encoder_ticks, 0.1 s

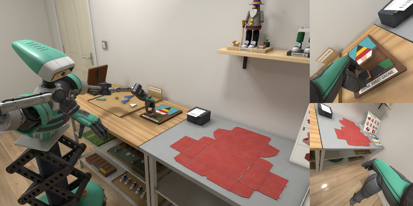R joints 47 117 -11 138 99 -62 44, 404 -290 225, 0 0 -100, 100 0 0, 96, tips 15 -12 123, 21 106 124, 4 106 125, -13 107 122, -28 104 102. L joints 66 52 -51 100 33 -100 81, 586 329 49, -2 1 -100, -64 -77 1, 12, tips 15 -28 124, 16 -65 125, 7 -45 62, -10 -43 56, -22 -41 51. Torso joints 174. Base. Camera 752 -1092 725, -8 92 -39, 100 8 -3
2582,3374,1920,3621,3173,1348,2547,96,15,-12,123,21,106,124,4,106,125,-13,107,122,-28,104,102,2804,2642,1470,3191,2427,909,2967,12,15,-28,124,16,-65,125,7,-45,62,-10,-43,56,-22,-41,51,174,0,0,2048

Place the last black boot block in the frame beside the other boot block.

2582,3373,1920,3621,3173,1348,2547,96,15,-12,123,21,106,124,4,106,125,-13,107,122,-28,104,102,2807,2633,1467,3185,2422,907,2968,0,16,-38,122,17,-56,123,7,-44,63,-10,-42,56,-21,-41,51,174,0,0,2048
